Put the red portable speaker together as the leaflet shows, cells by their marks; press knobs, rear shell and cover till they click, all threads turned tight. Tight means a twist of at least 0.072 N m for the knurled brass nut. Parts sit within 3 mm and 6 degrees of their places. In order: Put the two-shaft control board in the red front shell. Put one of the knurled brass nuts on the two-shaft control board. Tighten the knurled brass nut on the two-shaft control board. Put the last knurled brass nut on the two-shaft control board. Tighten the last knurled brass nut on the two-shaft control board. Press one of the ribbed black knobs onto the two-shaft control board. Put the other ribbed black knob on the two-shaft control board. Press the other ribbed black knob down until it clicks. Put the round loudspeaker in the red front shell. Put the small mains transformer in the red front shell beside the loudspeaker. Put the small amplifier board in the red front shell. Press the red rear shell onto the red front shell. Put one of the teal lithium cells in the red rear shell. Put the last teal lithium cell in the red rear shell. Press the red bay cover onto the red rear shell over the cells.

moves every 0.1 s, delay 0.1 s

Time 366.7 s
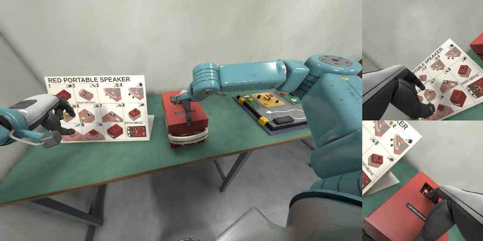C544 R502583356494600500478498598096t515477618i522608622m505608623e584532328 L419560317488591540526542413023t515480624i515427625m506457574e380555231 E471543

R500503500500500500500
R500502500
R499501500
R499500500
Rt499536507i499460504
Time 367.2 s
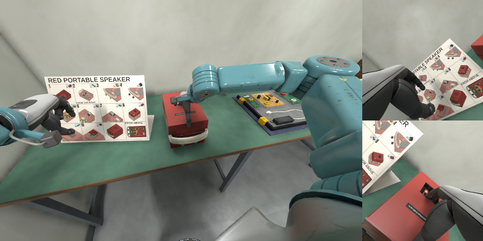C544 R502585356494600499478499598096t515477618i521608622m504608623e584533328 L419560317488591540526542413023t515480624i515427625m506457574e380555231 E471543

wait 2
R500502499
R500504499
R499506500
R499508500
R499509499501500500500
R500511499
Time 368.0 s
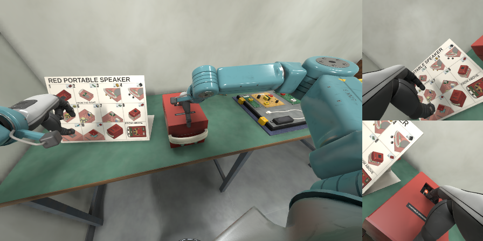C544 R502586356494600499478499598096t515477618i521608622m504608623e584533329 L419560317488591541526542413023t515480624i515427625m506457574e380555232 E471543

R500513499
R500514499t503548507i499468504
hold
R500514500
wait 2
R500514500
R500516500
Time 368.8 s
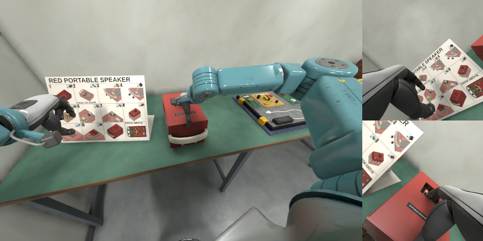C543 R502586357493600499478499598096t515477618i520609621m503609623e584534329 L419560317488591541526542413023t515480624i515427625m506457574e380555232 E471543

hold
R500517500
R499517500
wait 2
R500514500t502528507i500483504m501491501
R500509500500500500500t501500500i500500501m500500501
R500505500t500499499i500501500m500501500
R500501500t500498498i500500499m500501499
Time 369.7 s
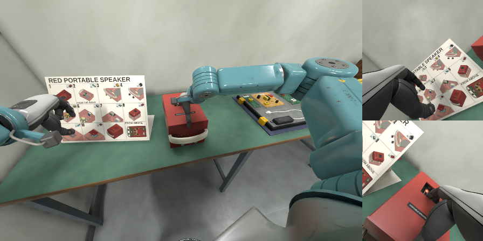C544 R502586356493600498478500598096t515476617i520613620m503611623e584534329 L419560317488591540526542413023t515480624i515427625m506457574e380555232 E471543

R500500500t500498498i500499499m500501498
Rt500498499i500501499m500502498
Rt500494495i500510493m500509494
R500500500t497495496i501511493m501509495
R500499500t498498498i501507496
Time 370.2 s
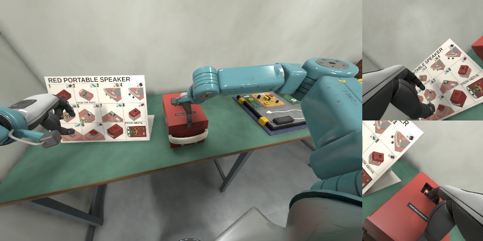C544 R502586356493600499478499598096t514470613i521620615m503618617e584534328 L419560317488591541526542413023t515480624i515427625m506457574e380555231 E471543

R500495500t501502500i501501499
R500487500t502502501i500499501m500501499e501491499
R500478500t502502501
R500470500
R500467500m500501500
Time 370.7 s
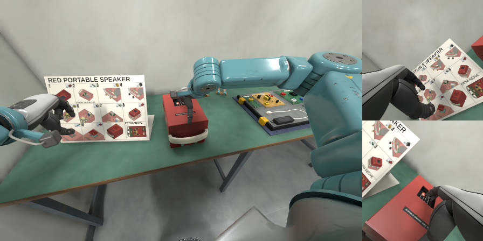C544 R502579356493600499478499598096t515472614i521621614m504621615e585531328 L419560317488591540526542413023t515480624i515427625m506457574e380555231 E471543

R500473500
R500482500
R500491500
hold
hold
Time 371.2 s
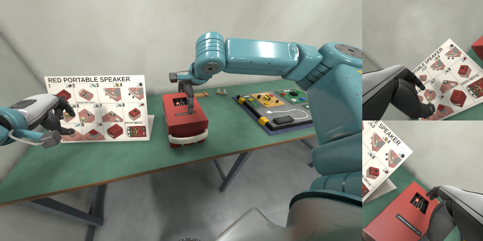C544 R502568356493600499478499598096t515472614i521621614m504622615e584527327 L419560317488591540526542413023t515480624i515427625m506457574e380555231 E471543

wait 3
R500501500
R500501501
R500501501
hold
hold
B500499501
B502492506
B506481515
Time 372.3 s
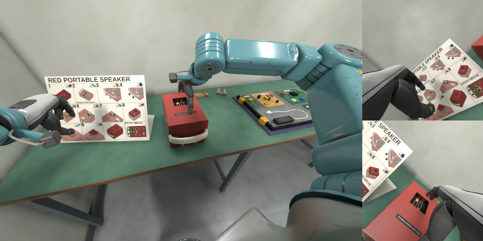C544 R502568356493600499478499598096t515472614i521621614m504622615e584527328 L419560317488591540526542413023t515480624i515427625m506457574e380555231 E471543

B511468525
B516456533
R501501501 B519448539
B520445542
B519445543
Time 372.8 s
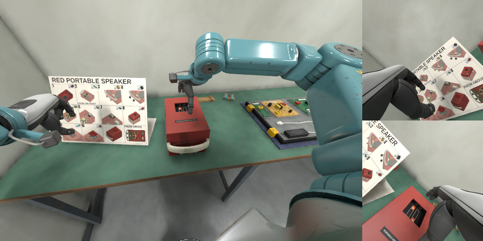C544 R502569356493600499478499598096t515472614i521621614m504622615e584527331 L419560317488591541526542413023t515480624i515427625m506457574e382555232 E471543

B518448541
B516455535
B513465527
B508477518
B503490508
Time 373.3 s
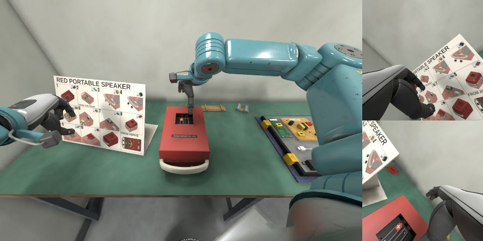C544 R502569356493600499478500598096t515472614i521621614m504622615e584527328 L419560317488591540526542413023t515480624i515427625m506457574e380555231 E471543

hold
hold
hold
hold
hold
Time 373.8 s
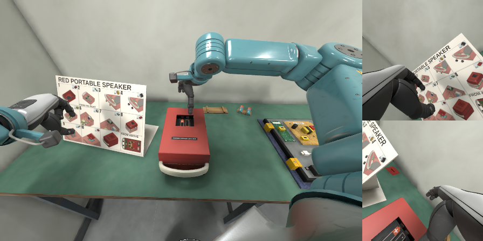C544 R502569356493600499478499598096t515472614i521621614m504622615e584527327 L419560317488591540526542413023t515480624i515427625m506457574e380555231 E471543

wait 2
Rt500501501i499498502m500494502
Rt501505504i497494505m500466503
Rt500510507i495488508m501435485
Rt501513507i496486507m502434465
Rt500511506i497489505m502457462
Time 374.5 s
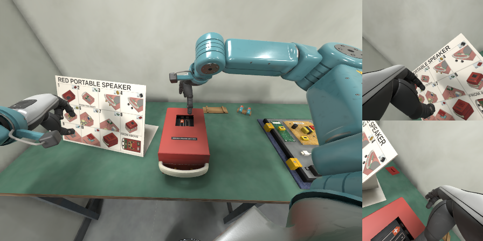C544 R502569356493600499478499598096t515479619i517614620m504572612e584527327 L419560317488591540526542413023t515480624i515427625m506457574e380555231 E471543

Rt500507503m501484475
hold
Rm500498493
Rt500507502i500498501
R505502503500499499500t500512502i500493502
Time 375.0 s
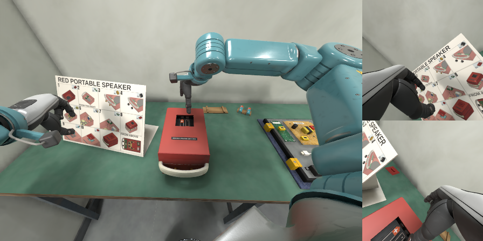C544 R502569356493600499478499598072t515488623i515605624m506544576e584527327 L419560317488591540526542413023t515480624i515427625m506457574e380555231 E471543

R511504506500497498500t500511501i500489501
R523508512501494497500t500511500i500488501
R533511518502491496500t500509499i500492499
R541513522502488494500t500510500i500491500
R544514524502487494500t500512500i500489500
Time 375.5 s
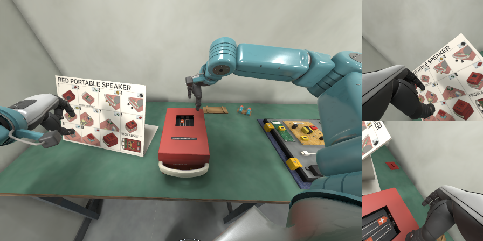C544 R513572362499600500468499595047t516505624i515590626m506544574e592530324 L419560317488591540526542413023t515480624i515427625m506457574e380555231 E471543

R545516525503487494500t500513500i500488500
R546516525503488494500t500511500i500490500
R546515524503488493500t500509500i500489500
R546515524504487493500t500508500i500495500
R546516524504487494500t500502500i500494500
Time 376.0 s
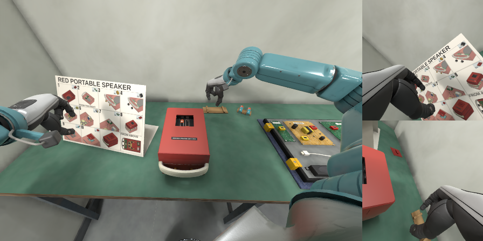C544 R538580376509599506447500585023t515521625i516574626m506543574e607536313 L419560317488591540526542413023t515480624i515427625m506457574e380555231 E471543

R546515525504487494500t500503500i500495500
R546515525505487494500t500502499i500494499
R546516524505487495500t501514497i502485496m500500498
R547516524505487495500t500501499i500497499m501500500
R547515524505487495500t500508498i500492498m500500499
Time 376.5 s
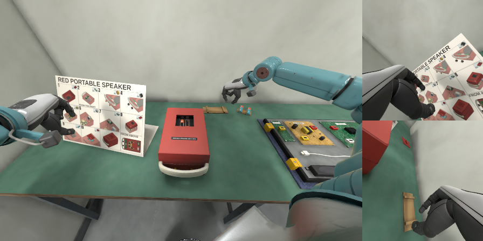C544 R563589389516597517428500570008t516530623i517562624m506543573e613539306 L419560317488591540526542413023t515480624i515427625m506457574e380555231 E471543

R547516524506487495500t499495502i498507502m500500501
R546516524506487495500
R540517522506488496500
R533519518505490496500e491501513
R523522513503494497500t500499500
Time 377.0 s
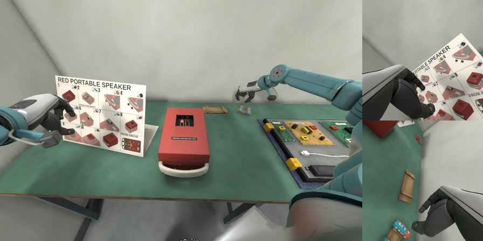C544 R586598402517594530415499552015t515526625i515567625m506543574e612541308 L419560317488591540526542413023t515480624i515427625m506457574e380555231 E471543

R512521509i500501500
R505518505
R502511503
R500505500
R500502499
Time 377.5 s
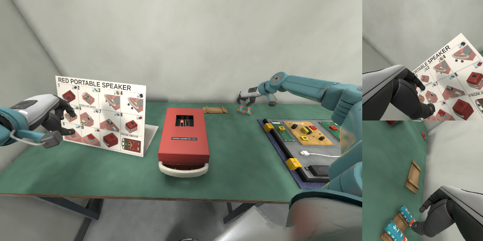C544 R591607406518593532413500549016t515526625i515568625m506543574e607543312 L419560317488591540526542413023t515480624i515427625m506457574e380555231 E471543

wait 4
R499499500500499500500
hold
hold
hold
R500503500
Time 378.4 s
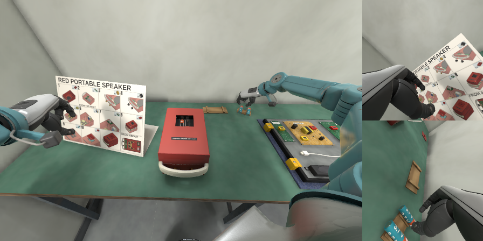C544 R591607406518593533412500548016t515526625i515568625m506543574e607543312 L419560317488591540526542413023t515480624i515427625m506457574e380555231 E471543

R499506500
R498511500
R498515500
R499515500
R499513500
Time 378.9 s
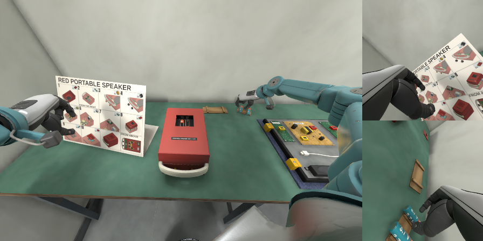C544 R590613406518593533412500548016t515526625i515568625m506543574e606545313 L419560317488591540526542413023t515480624i515427625m506457574e380555231 E471543

R500509500
R500505500
hold
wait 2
Rt500506500i500495500
hold
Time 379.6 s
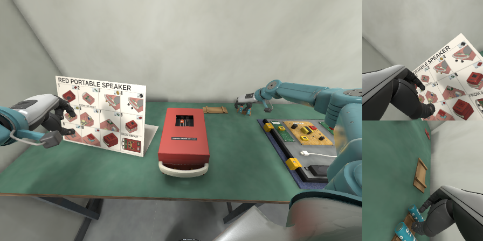C544 R590615406518593533412500548016t515526625i515568625m506543574e605546314 L419560317488591540526542413023t515480624i515427625m506457574e380555231 E471543

Rt500506500i500495500
Rt500506500i500494500
Rt500506500i500495500
Rt500501500
Rt501506498i501494498
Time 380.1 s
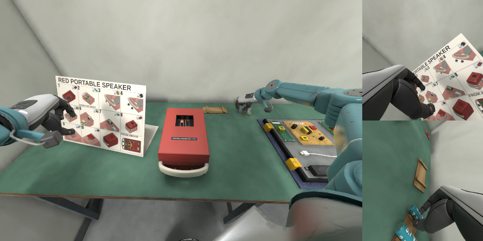C544 R590615406518593533412500548006t515532625i515562626m506543574e606546314 L419560317488591540526542413023t515480624i515427625m506457574e380555231 E471543

Rt502512496i502488496m500500497
Rt502517494i503484494
Rm500500497
Rt502517494i503484494m500500497
Rm500500497
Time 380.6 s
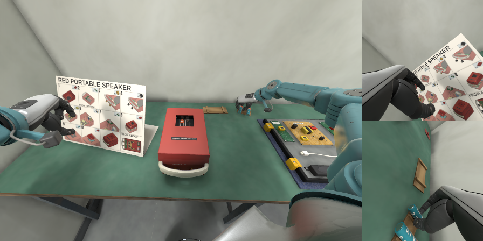C544 R590615406518593533412500548004t515534624i516560626m506544571e606546314 L419560317488591540526542413023t515480624i515427625m506457574e380555231 E471543

Rt501512496i501488496m500500497
Rt501507498i500492498m500500497
Rm500500497
Rm500500497
Rm500500497
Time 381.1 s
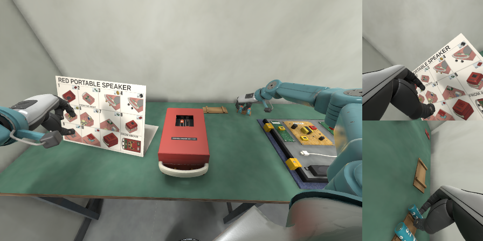C544 R590615406518593533412500548005t515533624i515561626m506544566e606546314 L419560317488591540526542413023t515480624i515427625m506457574e380555231 E471543

hold
hold
R500499500
R500498500
R500493500
R500486500
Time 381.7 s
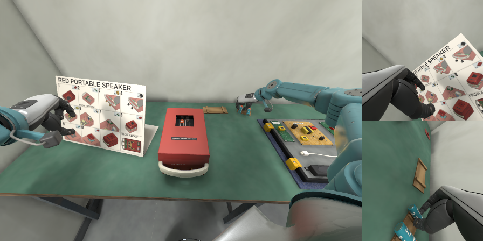C544 R590614405518593533412500548005t515533624i515561626m506544564e606546314 L419560317488591540526542413023t515480624i515427625m506457574e380555231 E471543

R498479498
R493474495500499500500
R484470491500497500500
R474469485500496500500
R466469480500495500500
